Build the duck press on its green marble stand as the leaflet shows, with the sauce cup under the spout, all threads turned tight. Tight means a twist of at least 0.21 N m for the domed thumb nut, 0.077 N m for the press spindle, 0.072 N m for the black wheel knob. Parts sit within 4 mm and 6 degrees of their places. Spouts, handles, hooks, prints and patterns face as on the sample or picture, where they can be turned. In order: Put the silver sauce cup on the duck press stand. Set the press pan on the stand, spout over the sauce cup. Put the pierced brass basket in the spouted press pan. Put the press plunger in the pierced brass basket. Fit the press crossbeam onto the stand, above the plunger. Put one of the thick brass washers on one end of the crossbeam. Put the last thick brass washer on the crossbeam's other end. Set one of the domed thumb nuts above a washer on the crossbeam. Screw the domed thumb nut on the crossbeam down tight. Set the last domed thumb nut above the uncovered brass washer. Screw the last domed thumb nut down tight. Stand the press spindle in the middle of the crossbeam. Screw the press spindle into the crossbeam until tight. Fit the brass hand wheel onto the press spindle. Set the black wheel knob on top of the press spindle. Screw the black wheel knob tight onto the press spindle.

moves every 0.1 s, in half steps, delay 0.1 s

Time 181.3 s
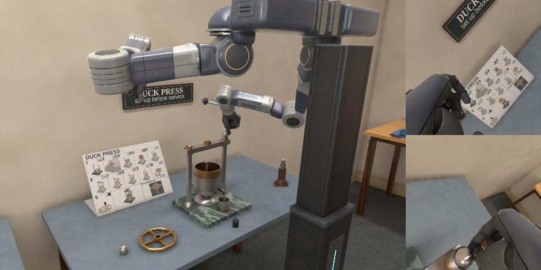C516 R536599607501600501536499593000t509556614i517552623m506546563r490542556l478542551e601564567 L447549534500600500536500407029t516483607i516423608m506456574r491460566l479461560e452512431

R502476500500490502500t502463509i497526503m500499510r500498509l500498505
R504468499500486500500t503465508i492529503m500500509
R500470494498480500500t505469505i496517501
R499472496500474500500t505481501i498504499r500500502l501500502
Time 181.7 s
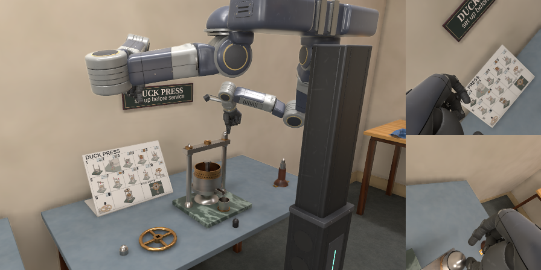C516 R537594608501600501531499595016t511527623i517573626m506543572r490540564l478540556e603564568 L446550533500600500536500407029t516483607i516423608m506456574r491460566l479461560e452512431

R499478496500468500500t501496500i500499500e521492511
R497482495500464500500t499503500
R494488493500464500500l500500502
R492492492500464500500
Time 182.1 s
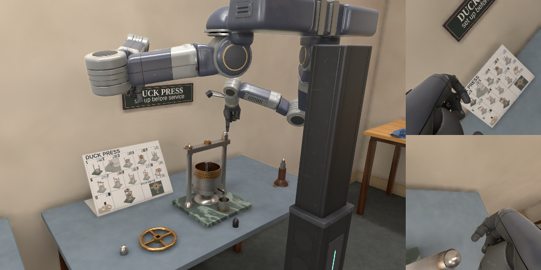C516 R536589607500600501509499600032t516513624i515577626m506543575r490540566l479540558e608563569 L446550533500600500536500407029t516483607i516423608m506456574r491460566l479461560e452512431

R494494491500464500500
R496496493500464500500t500501500
R497498497500470500500e523494502
R497500497500478500500
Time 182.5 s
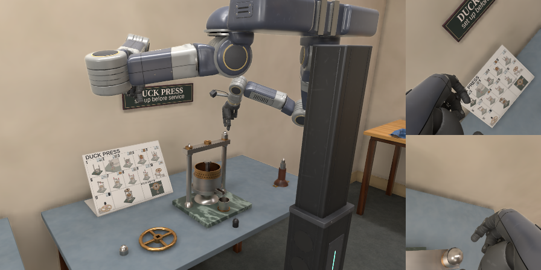C516 R534588606501600501481499598029t515516625i515577626m506543575r490540566l478540559e613563568 L446550533500600500536500407029t516483607i516423608m506456574r491460566l479461560e452512431

R500500498500488500500
hold
hold
R502500500498492500500t500501500i500498500
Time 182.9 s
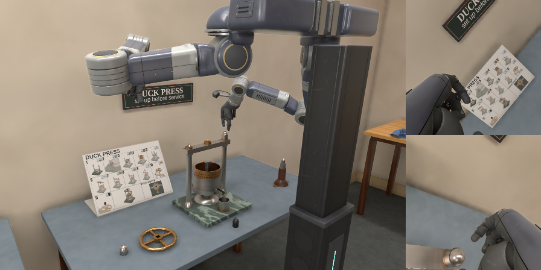C516 R534588606501600501471499596029t515516625i515577626m506543575r490540566l478540559e616562569 L446550533500600500536500407029t516483607i516423608m506456574r491460566l479461560e452512431

R502502500498482500500t500508499i500491499m500500499r500500499l500500499
R502504500500474502500t500503500i500497500m500501500r499500500l500499500
R501506498500468502500t501509499i501491499m500500499r500500499
R501506498498464500500t500498500i500503500m500500501r500500501
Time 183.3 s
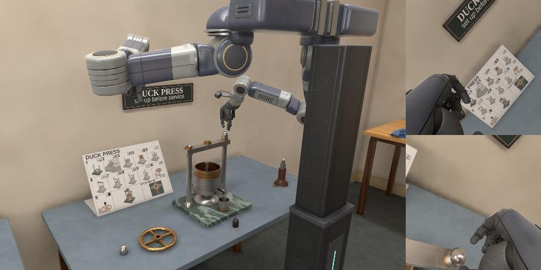C516 R533589606500600501459500591021t515521624i515572625m506543574r490540566l478539559e619562568 L446550533500600500536500407029t516483607i516423608m506456574r491460566l479461560e452512431

R500508498498464500500e526486506
R500512498500466502500e526486504
R500518498500470502500
R502526500500482500500
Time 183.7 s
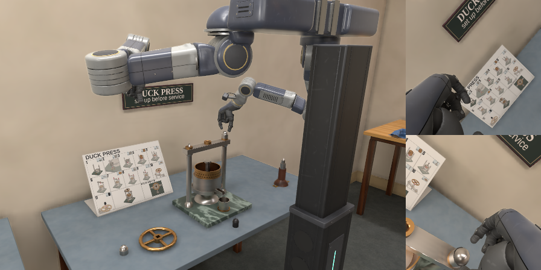C516 R533591605500600500436500577024t515520624i515574625m506543575r490540567l478539559e625560568 L446550533500600500536500407029t516483607i516423608m506456574r491460566l479461560e452512431

R502528500r500500499
R501526498
R501518498
hold
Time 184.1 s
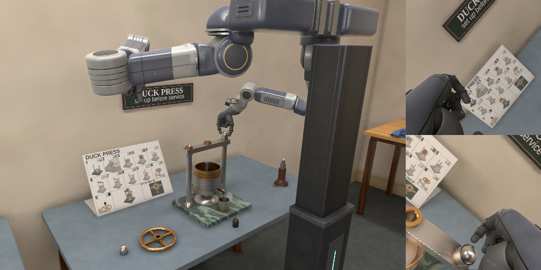C516 R533597605500600500430500571025t515519624i515574625m506543575r490540566l478539559e626561566 L446550533500600500536500407029t516483607i516423608m506456574r491460566l479461560e452512431

hold
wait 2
Rt500504500i500496500
Rt500512500i500489500
R504500499500502500500i500489500
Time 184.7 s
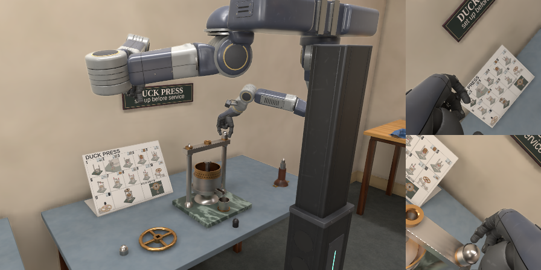C516 R533598605500600500430500572025t515519624i515574625m506543575r490540566l478539559e626561565 L446550533500600500536500407029t516483607i516423608m506456574r491460566l479461560e452512431

Rt500510500i500488500
R502500500500504500500t501506498i501492498m500500499
R502500500500508500500t502523492i504476491m500500497r500501498l501501498
R504500499500514500500t504538482i507462480r500500497
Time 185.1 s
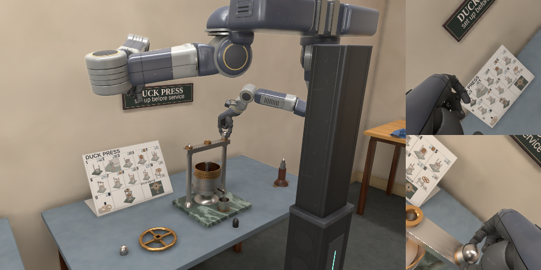C516 R533598605500600500432500573013t515526625i515567626m506543575r490540566l478539559e626561565 L446550533500600500536500407029t516483607i516423608m506456574r491460566l479461560e452512431

R504500499500528500500t506542479i508459477m500500497r500500497l501501497
R501498498500542500500t506543478i508458476m500500497r500500497
R504498499500548500500t508543478m500500497r500500497l500500498e465512499
R504498501500550500500m500500497r500500497l500500498
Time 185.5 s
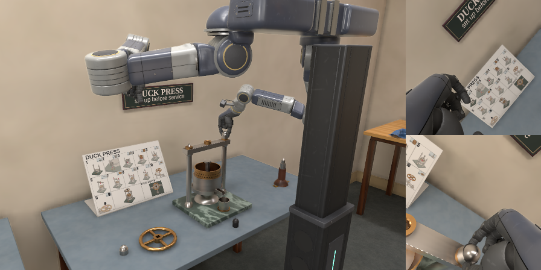C516 R532598605500600500448500585011t511528624i516565625m506544571r490540562l479540556e621564563 L446550533500600500536500407029t516483607i516423608m506456574r491460566l479461560e452512431

R506498500500552500500t514542479m500500497r500500497l500500498
R508498500500550500500
R509498502500542498500t520542479i507459477m500500497r500501497l500501498
R510498499500532498500
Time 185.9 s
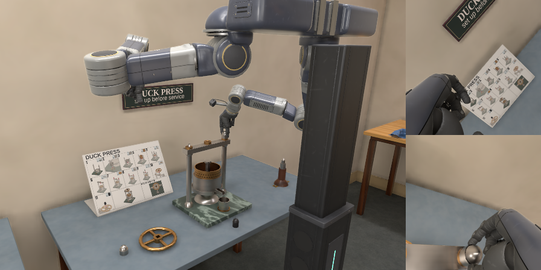C516 R532598605499600500482500598009t503530622i518564625m506544567r490540559l479540554e613566563 L446550533501600500536500407029t516483607i516423608m506456574r491460566l479461560e452512431

R512496499500520498500t525542478m500500497l500501498
hold
R506498499500500500500t528542478m500501498r499501499l500501499
hold
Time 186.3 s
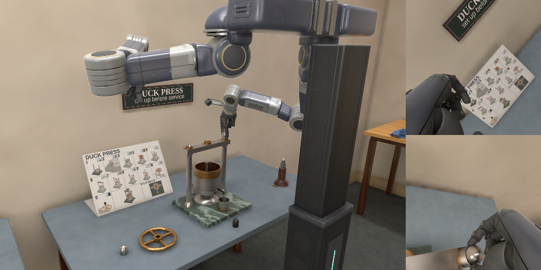C516 R531598605499600500496500600008t500531622i518564625m506544564r490541557l478541552e609567563 L446550533501600500536500407029t516483607i516423608m506456574r491460566l479461560e452512431

hold
Rt528542477r500502499
hold
hold
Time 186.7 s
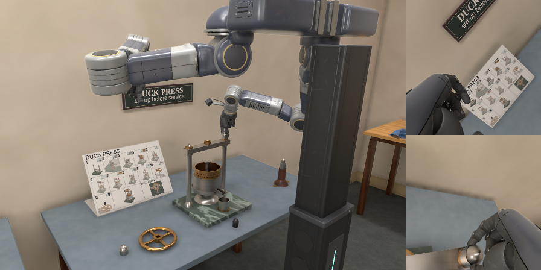C516 R531598605498600500494500600008t501531622i518564625m506545563r490542556l478542551e610567563 L446550533500600500536500407029t516483607i516423608m506456574r491460566l479461560e452512431

R508496498t518525492i501476490r500499500
R510496499500498498500t502502500i500497500
R512496499500496498500t501499500i501501500
R516494498500498498500t501498500i501503500
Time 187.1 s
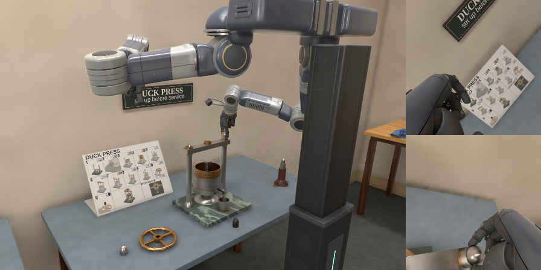C516 R531598605499600500493500600010t499529622i517564625m506545563r490542556l478542551e610567563 L446550533501600500536500407029t516483607i516423608m506456574r491460566l479461560e452512431

R514494498500498498500t501497500i500504500
R512494499499494496500t503491501i499506500m500499502r500499502l500499501
R506488499498486499500t508486502i498514500m500499506r500497503l501498503
R502480500498478500500t511489502i497514500m500498507r500499506l501497504
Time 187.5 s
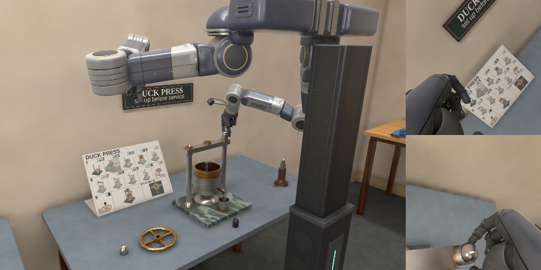C516 R534597605500600500490500600017t501525622i518570625m506544563r490542556l478542551e611566563 L447549533500600500536500407029t516483607i516423608m506456574r491460566l479461560e452512431

R500468500500466500500t510494501i498506500m500499507l501499505
R500456500500456500500i499498500m500500505r500500503e528482520
R502458500500458500500t504500500m500501504r500500502l500500503e528480522
R503466497500468502500r500500502e520484515
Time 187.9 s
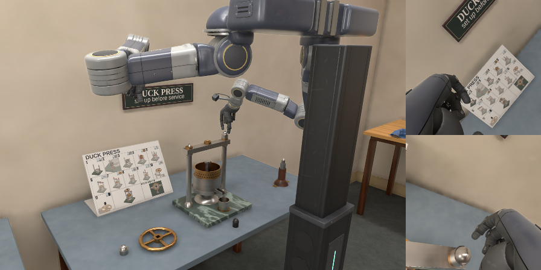C516 R533591605501600499466501594032t513515624i516581625m506543572r490540562l479539557e616564565 L446550533500600500536500407029t516483607i516423608m506456574r491460566l479461560e452512431

R503480497500482502500r500500502l500500502
R502494500500494500500r500500502
R502500500r500500502
hold
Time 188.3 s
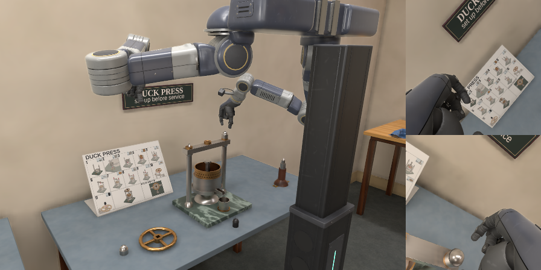C516 R533586605500600500452500588031t515515624i515579625m506544574r490540565l478539559e619562567 L446550533500600500536500407029t516483607i516423608m506456574r491460566l479461560e452512431

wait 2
Lt500500501i499499502
Lt501504508i498493510
Lt501513515i498483516
Lt499523515i500478513
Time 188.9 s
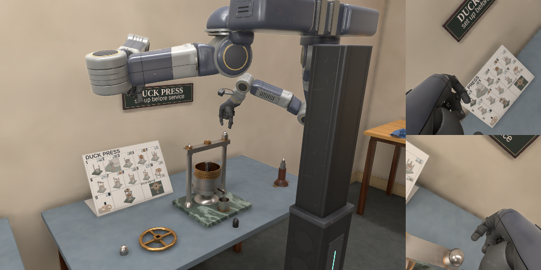C516 R533586605501600500452501588031t515515624i515579625m506544574r490540566l478539559e619562567 L446550533500600500536500407031t516484609i515421612m506456574r491460566l479461560e452512431

Lt499523508i501484506
Li501490500
Lt500507499
Lt499503499
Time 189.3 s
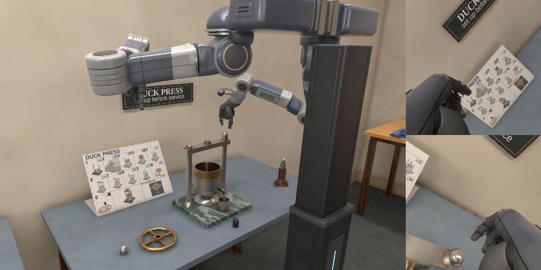C516 R533586605501600500452501588031t515515624i515579625m506544574r490540566l478539559e619562567 L446550533500600500536500407068t516510624i515397625m506456574r491460566l479461560e452512431

hold
R511502503500504500500 L503506495500494500500t499491501i500508501
R528508511500512500500 L503522487500486500500t500488501i500512501
R549518522500522500500 L500544475500476500500t500485501i500513501
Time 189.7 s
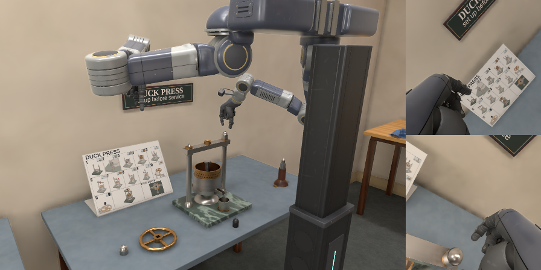C516 R534586606501600500453501588031t515515624i515579625m506544574r490540566l478539559e619562567 L446550533500600500538500407069t515510623i515397625m506456574r491460566l479461560e452512431

R571528529500530500500 L498568468500466500500t500487500i500513500
R588532535500534500500e531520451 L494586462500460500500t500487500i500513500e519546479
R592536538500536500500e529516451 L492596461500458502500t500492500i500506500e524554479
R595538540500538500500e521516451 L490598459500458502500t500494500i500504500m500500499r500500499l500500499e529564484
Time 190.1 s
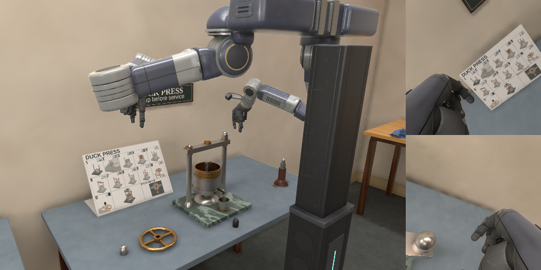C516 R551593614500600499476501597031t515515624i515579625m506544574r490540566l478539559e624567558 L445568525501600500562500422039t515491624i515417625m506456574r491460566l479461560e456520426

R595538542500538500500e515514455 L490598461500458500500t500498500i500503500m500500501r499500500l501500500e534568487
R595538542502538500500e511512462 L488598460500458500500t500497500i500504500e537568492
R595538540502538500500e507508469 L488598460498458500500t500499500m500500501e542568493
R595538540500538500500e505504480 L490598459498458500500t501494500i501506500m500500498r500500498l500500499e543566499
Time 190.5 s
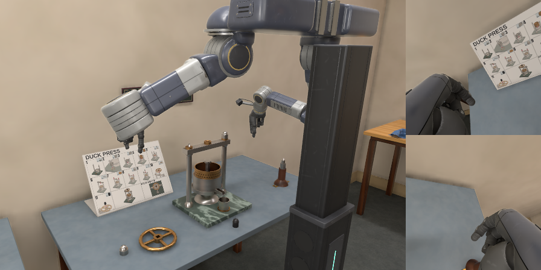C516 R571602623500600500505500600031t515515624i515579625m506544574r490540566l478539559e628570547 L442590516501600501584500446033t515487624i515421625m506456575r490460566l479461560e464535422

R595538542500538500500e503502489 L490598459499458502500t500499500i500502500m500500499r501500500l499500500e546562503
R595540540500538500500e505500497 L490598459500458502500t500494500i500506500m500500498r500500499l500500499e547560505
R595542540502536500500e507498502 L490598459500458500500t500501500i500497500m500500501r500500501l500500501e546554511
R595542540502536500500e507494511 L490598459498458500500t500501500i500497500e544552518
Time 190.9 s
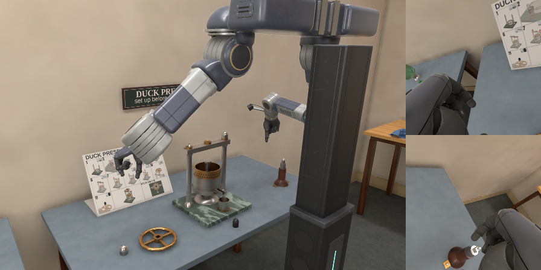C516 R592611633499600499534501594031t515515624i515579625m506544574r490540566l478539559e629570544 L440612508501600501597500476026t515482624i515426625m506456573r490460565l478461559e474549422

R592544538500534500500e506492517 L490598459498458500500e543548522
R586540536500530498500e508490523 L488598460500458500500e540546527
R572534533501526498500e506488525 L488600462500460502500e537542532
R555526527502518500500e506488523 L489600464500462502500e533538539
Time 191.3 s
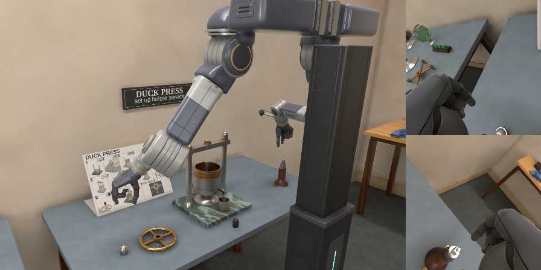C516 R612620642500600499556501583031t515515624i515579625m506544574r490540566l478539559e631569547 L437635499501600500600499508030t515484624i515422625m506456574r490460566l478461560e484560427

R537518522500510500500 L490600468500466500500e524534545
R520508513500504500500 L495596474500474500500e516526547
R507502504 L498584484500486500500e508518546
L500566492e500512539
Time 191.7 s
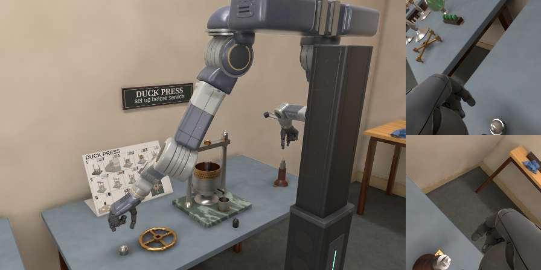C516 R619624646500600499561501579031t515515624i515579625m506544574r490540566l478539559e632567552 L436657493501600500595499530030t515484624i515422625m506456574r490460566l478461560e489567436

L501546496
L499526496
hold
L501500498
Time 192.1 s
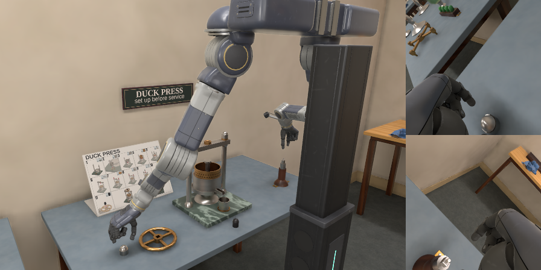C516 R619624646500600500561500579031t515515624i515579625m506544574r490540566l478539559e632566552 L435666492501600500595499531030t515484624i515422625m506456574r490460566l478461560e489569443

hold
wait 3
R498498499 L500500498
hold
hold
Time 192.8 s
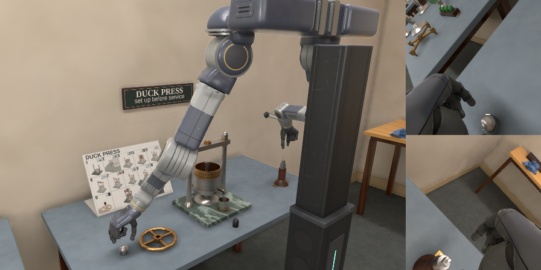C516 R618624646500600500561500579031t515515624i515579625m506544574r490540566l478539559e632566552 L435666492500600500595500531030t515484624i515422625m506456574r490460566l478461560e489569443

hold
L500512500498498500500
L500528500
L500538500500500502500
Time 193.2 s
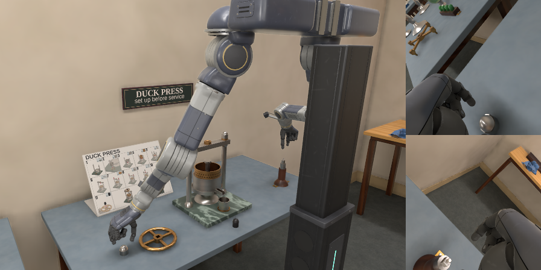C516 R618624646500600500561500579031t515515624i515579625m506544574r490540566l478539559e632566552 L435668493500600499595500532030t515484624i515422625m506456574r490460566l478461560e489569444

L500538498
L501530498
L501520498
L501510498
